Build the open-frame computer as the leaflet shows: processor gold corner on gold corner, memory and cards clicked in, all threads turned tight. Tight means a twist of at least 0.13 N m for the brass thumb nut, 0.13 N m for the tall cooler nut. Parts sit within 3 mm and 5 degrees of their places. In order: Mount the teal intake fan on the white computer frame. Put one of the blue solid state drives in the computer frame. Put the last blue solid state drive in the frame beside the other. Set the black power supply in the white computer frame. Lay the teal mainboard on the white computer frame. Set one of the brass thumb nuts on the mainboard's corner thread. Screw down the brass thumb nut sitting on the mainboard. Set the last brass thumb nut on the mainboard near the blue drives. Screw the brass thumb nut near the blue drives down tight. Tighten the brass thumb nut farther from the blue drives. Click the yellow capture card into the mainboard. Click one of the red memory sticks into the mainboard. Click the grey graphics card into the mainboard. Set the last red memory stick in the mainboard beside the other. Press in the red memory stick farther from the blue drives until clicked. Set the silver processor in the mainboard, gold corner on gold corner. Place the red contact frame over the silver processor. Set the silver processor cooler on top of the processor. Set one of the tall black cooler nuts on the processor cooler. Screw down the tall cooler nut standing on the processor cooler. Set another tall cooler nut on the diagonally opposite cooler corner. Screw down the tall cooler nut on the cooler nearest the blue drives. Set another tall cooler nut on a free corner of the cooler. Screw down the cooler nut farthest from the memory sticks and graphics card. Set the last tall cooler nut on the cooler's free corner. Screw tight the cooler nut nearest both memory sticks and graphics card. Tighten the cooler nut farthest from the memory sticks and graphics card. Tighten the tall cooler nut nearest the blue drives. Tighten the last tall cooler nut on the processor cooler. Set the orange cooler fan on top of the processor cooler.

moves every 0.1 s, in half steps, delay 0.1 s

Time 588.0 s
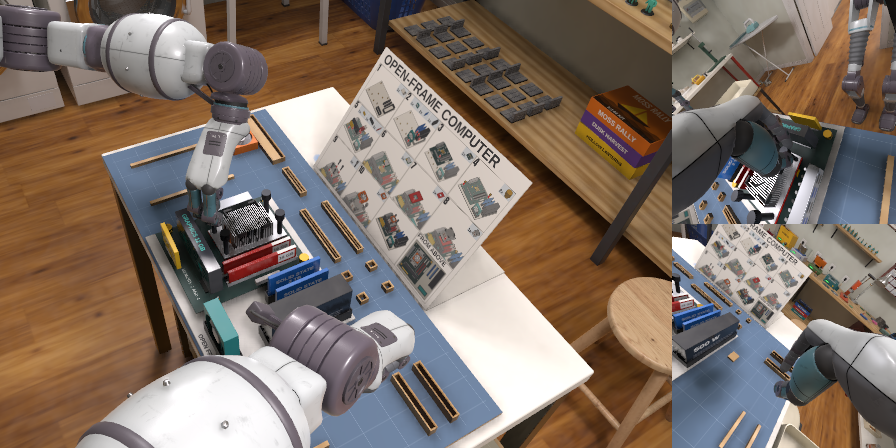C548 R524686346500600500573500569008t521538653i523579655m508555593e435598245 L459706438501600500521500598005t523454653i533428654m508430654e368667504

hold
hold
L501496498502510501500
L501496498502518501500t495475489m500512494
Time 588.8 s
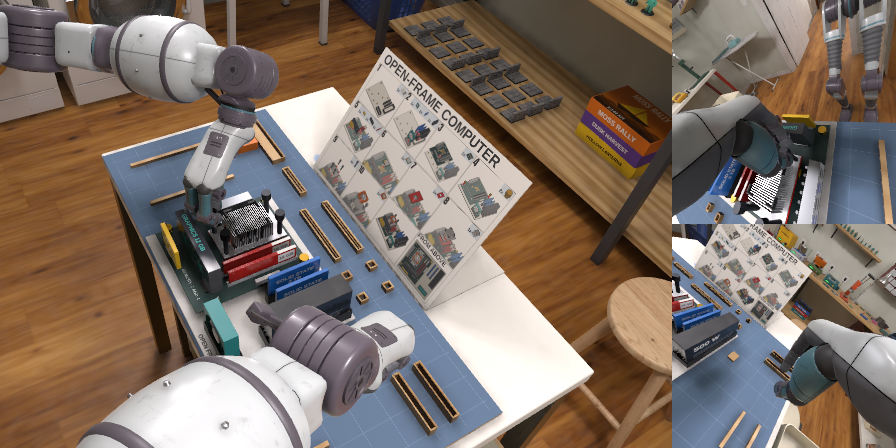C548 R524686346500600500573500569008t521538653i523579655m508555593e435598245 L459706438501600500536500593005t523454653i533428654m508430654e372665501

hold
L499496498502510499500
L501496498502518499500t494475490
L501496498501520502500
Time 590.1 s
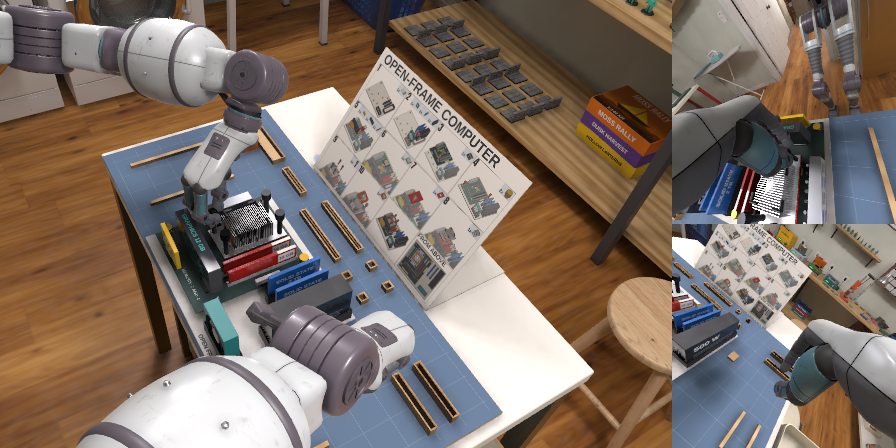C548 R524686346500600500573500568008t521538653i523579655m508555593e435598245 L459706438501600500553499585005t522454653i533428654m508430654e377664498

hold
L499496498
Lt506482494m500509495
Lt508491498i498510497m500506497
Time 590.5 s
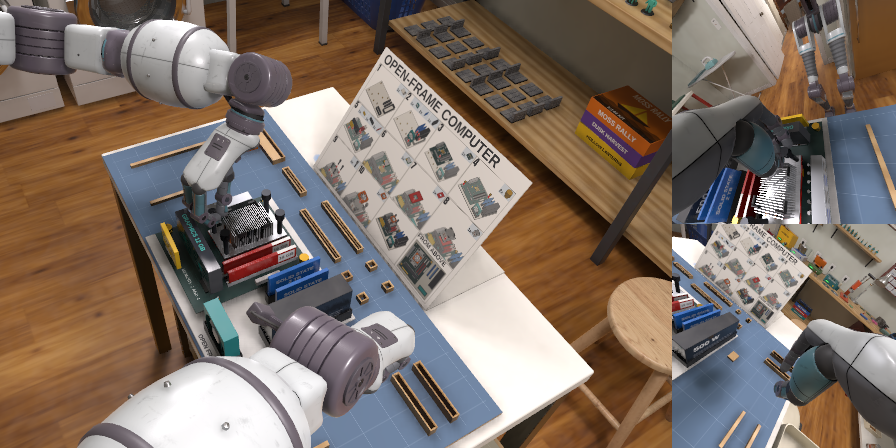C548 R524686346500600500573500568008t521538653i523579655m508555593e435598245 L459706437501600500556500583000t508447648i533428654m508432653e377663497

Lt503499500i499503499m500502499
Lt501502501i500499500m499500500
Lt501502501
Lt501503501i500499500m500500499
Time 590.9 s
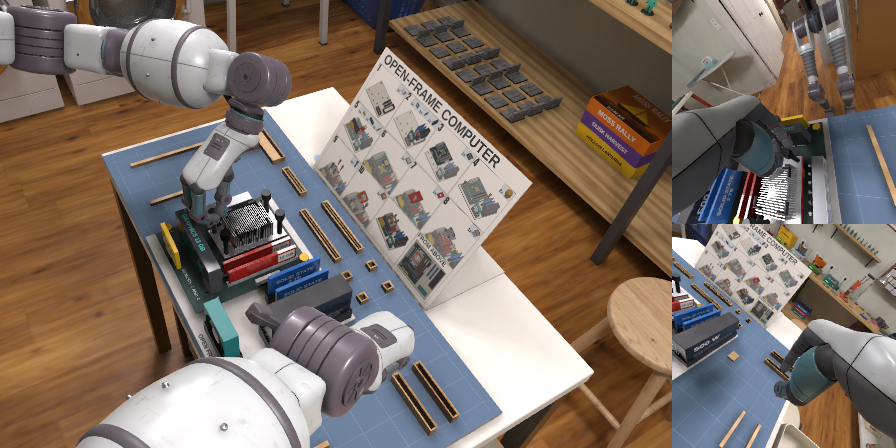C548 R524686346500600500573500569008t521538653i523579655m508555593e435598245 L459705437501600500556500583000t507448649i533427654m508430654e377663497

Lm500499499
Lt501504500i500498499m500497499
Lt505511501i500493499m500491500
Lt510515503i500490500m501489501
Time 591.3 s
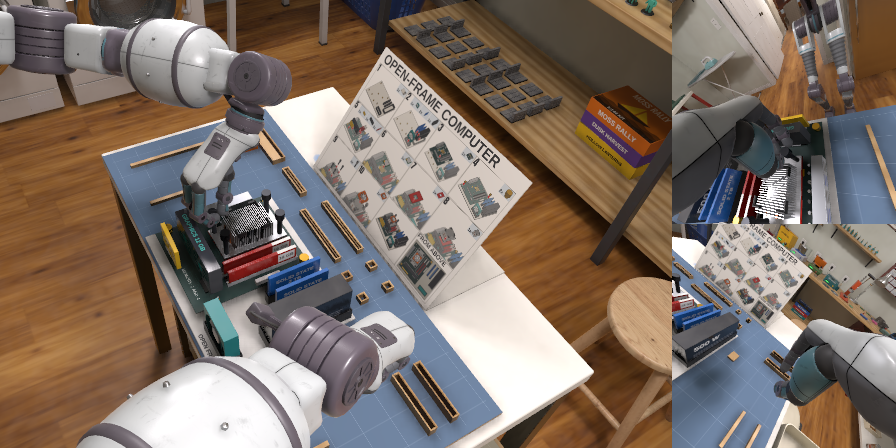C548 R524686346500600500573500569008t521538653i523579655m508555593e435598245 L459705437501600500556500583003t508450649i534425654m508429653e377663498

Lt510511503i500493501
Lt507505502i500498501m501497501
L500498500t504501501i500501501m500501500
L499496498m500501500
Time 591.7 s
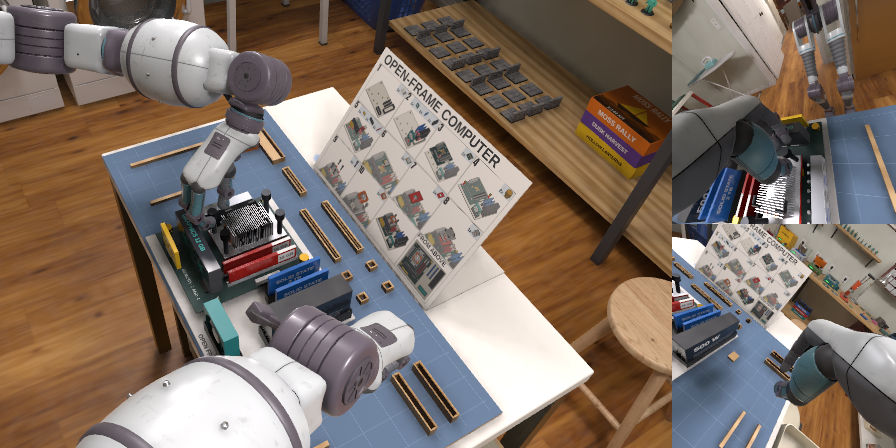C548 R524686346500600500573500569008t521538653i523579655m508555593e435598245 L459705438501600500556500583026t518464652i534418654m509419654e377663498

L499494498
L499494498t501500500i500501500
L500494500i500501500
L500494500i500501500
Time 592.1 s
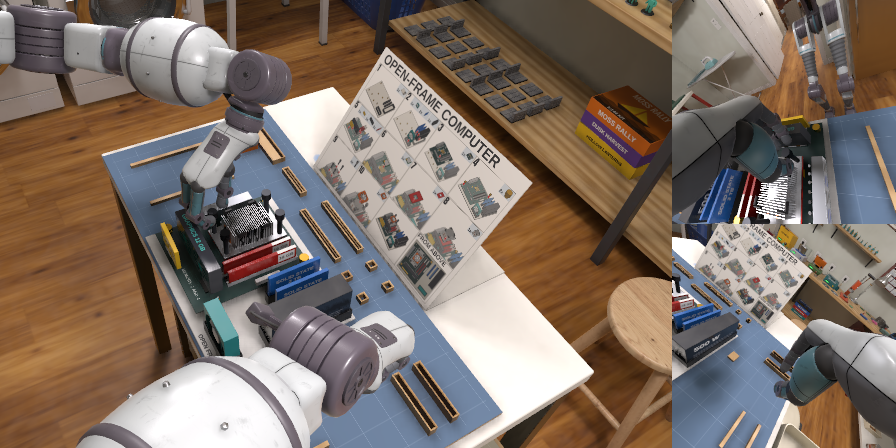C548 R524686346500600500573500569008t521538653i523579655m508555593e435598245 L459704437501600500556499583025t521464653i534419655m509419654e377663498

hold
hold
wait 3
L498502501
hold
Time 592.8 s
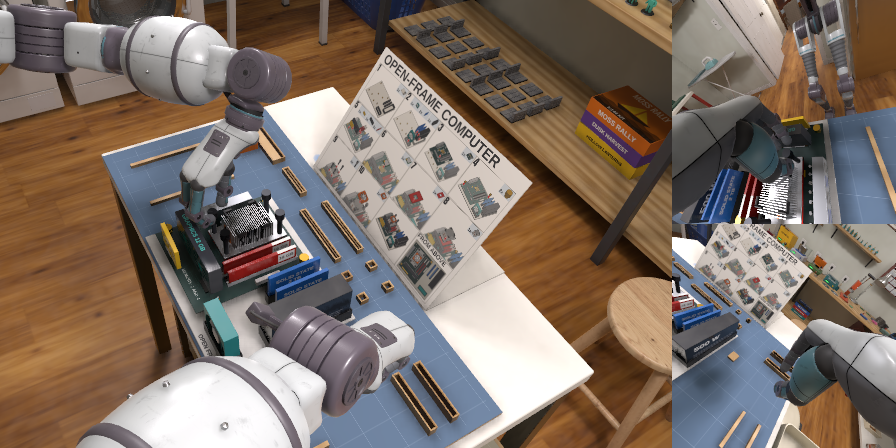C548 R524686346500600500573500569008t521538653i523579655m508555593e435598245 L459703437501600500556499583024t521464653i533420655m509419654e377663498

hold
hold
L500500500500490500500i500501500
L500500500500474500500t501496499i500503499m500502499e482502516
L501502502500452500500t501500500i500501500m500501500
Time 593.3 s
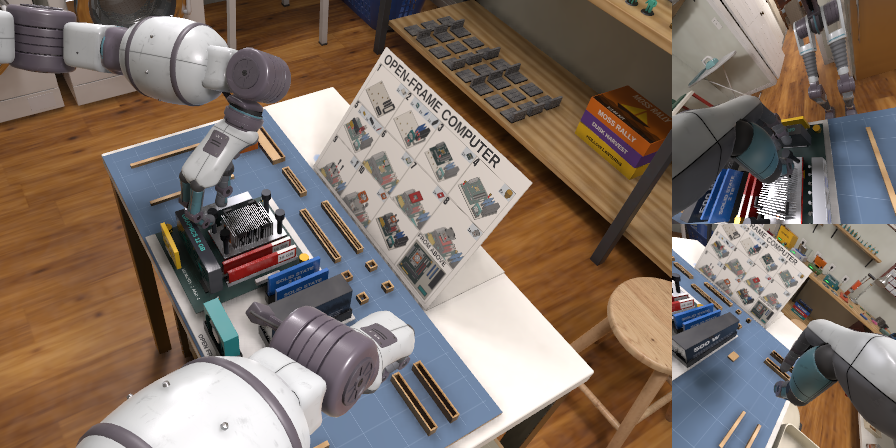C548 R524686346500600500573500569008t521538653i523579655m508555593e435598245 L459704437501600500553499585024t521464653i533420655m509419654e377663498

L499502502500432500500t501498500i500502500m500501500
L496504501498422501500t501495499i500503499m500503499
L498500501498418499500t501489497i499506498m500505498
L498502501498418499500t500502500i500499500m500499500
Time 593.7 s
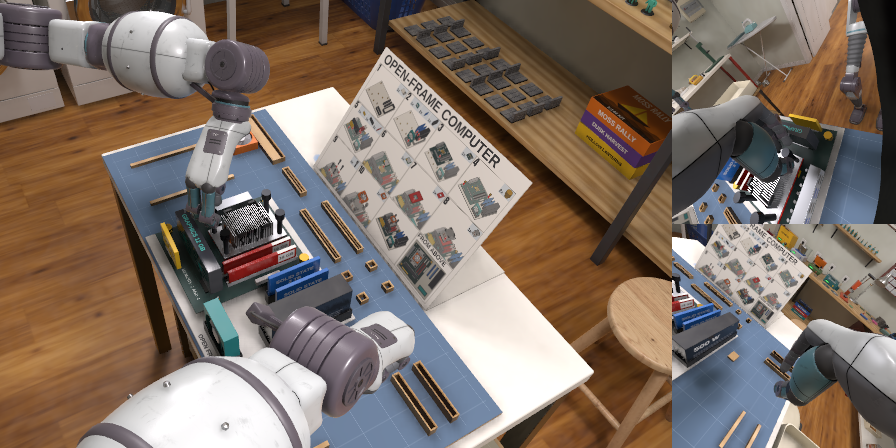C548 R524686346500600500573500569008t521538653i523579655m508555593e435598245 L459704437500600501504499600017t522460652i533423654m509422654e363668506

L498502501498418499500t499505502m500498501e430516539
L498502499499420498500t499508503i501495502
L498500501499426496500t499503501i500498501
L498500501497442497500t500501500
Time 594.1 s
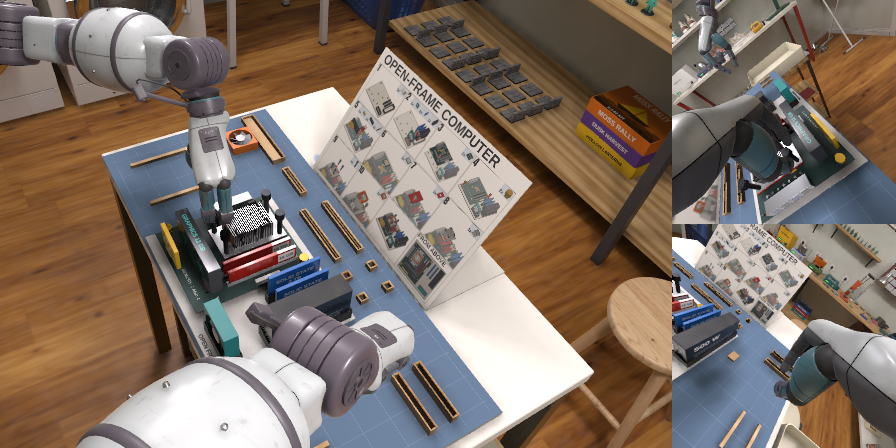C548 R524686346500600500573500569008t521538653i523579655m508555593e435598245 L458704437499600502448498585022t521463653i534421655m509421654e351671512

L498502501497462497500
L499502498499480498500
hold
hold
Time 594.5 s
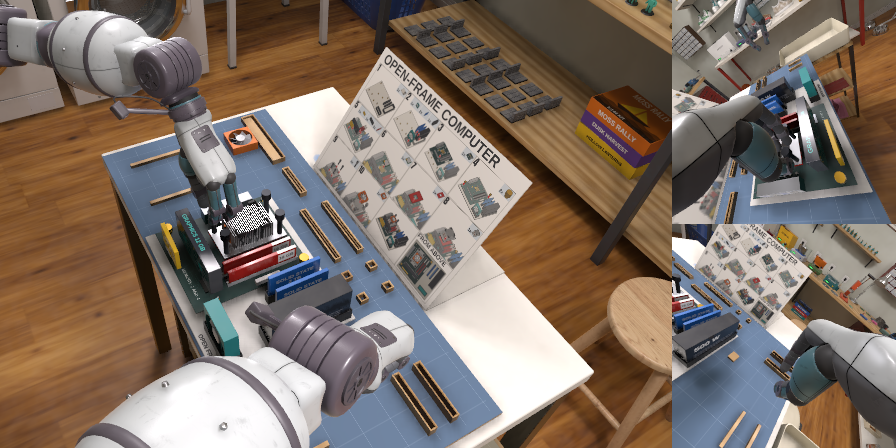C548 R524686346500600500573500569008t521538653i523579655m508555593e435598245 L458704437500600500428500570022t521463653i533421655m509421654e347673513

hold
L498504501t500498500i500503499m500501500
L498508501502500499500t500495500i500506499m500504500
Li500506500
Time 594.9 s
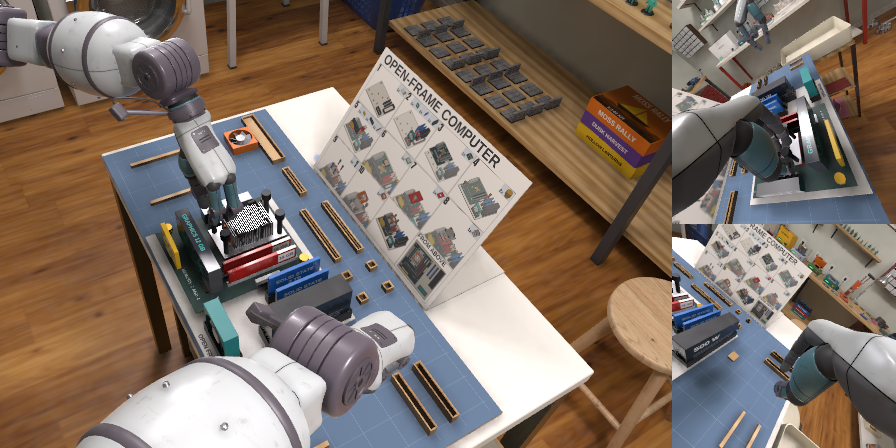C548 R524686346500600500573500569008t521538653i523579655m508555593e435598245 L458705438500600501428500570018t521462653i533423654m509422654e347673513

Lt500495500m500504500
Lt500496500i500498500m500504500
Lt500496500m500504500
Lt500501500m500504500
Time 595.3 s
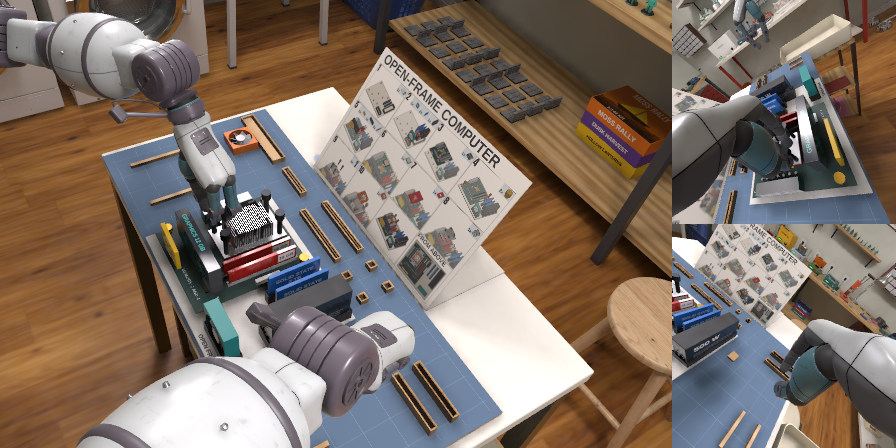C548 R524686346500600500573500569008t521538653i523579655m508555593e435598245 L458705437500600501429499570011t522457653i534424655m509427654e347673513

Lt501492497i499507498m500503498
Lt502483494i499512497m500507496
hold
Lt501483495
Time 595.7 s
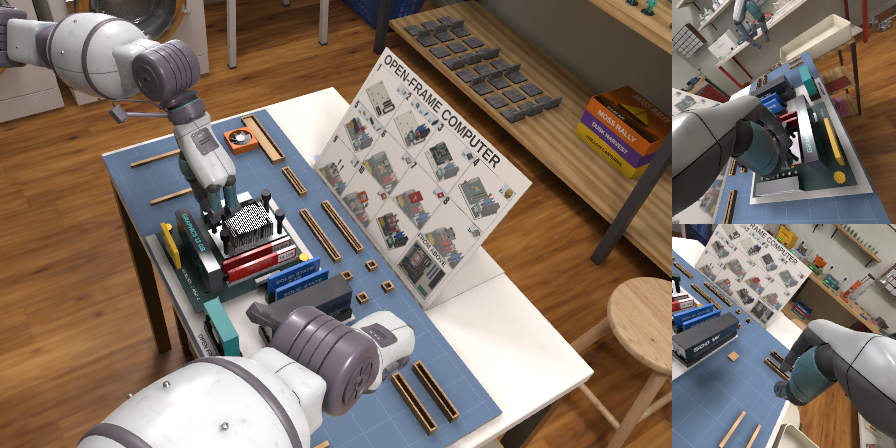C548 R524686346500600500573500569008t521538653i523579655m508555593e435598245 L458706438500600501428499570007t522455653i534427654m509428653e347673513

L500500500499504498500t501482494i498509497m499507497
L500498500500518500500
L500498500500532500500
L502500499500540500500i498510497
L502498499500540500500
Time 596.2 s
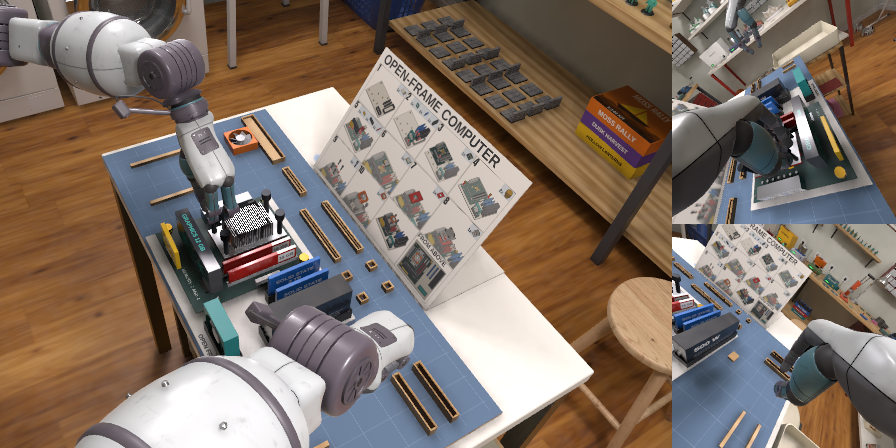C548 R524686346500600500573500569008t521538653i523579655m508555593e435598245 L458706438501600501440500580006t522454653i534427654m508429653e349672513

L502498499501540502500t501480492i498511496m500507496
L502498499501540502500t500478491i497513495m500508496
L501498498500538500500t500476490i497515495m500509496
L501498498500536500500m500508496
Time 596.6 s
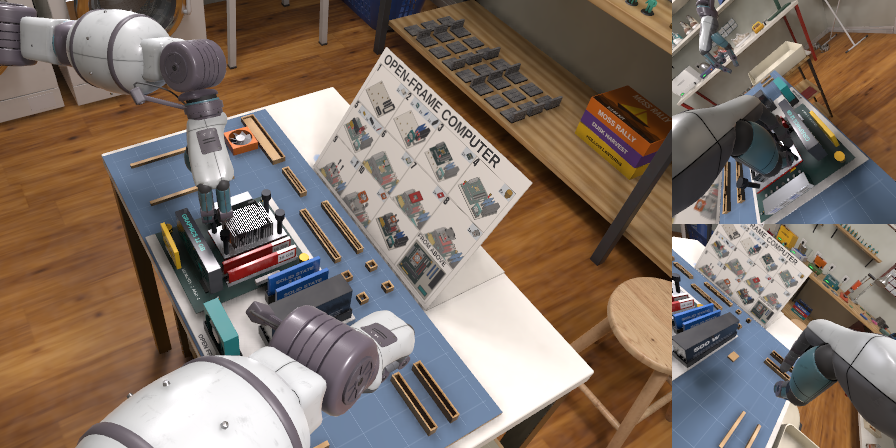C548 R524686346500600500573500569008t521538653i523579655m508555593e435598245 L458706438501600501466500594004t525453652i534426655m508431653e355670511

L499498498501536502500t498476490i497516494
L499498498502536501500t496477490m500506497
L499498496502534501500
L499496496502532501500e532484487
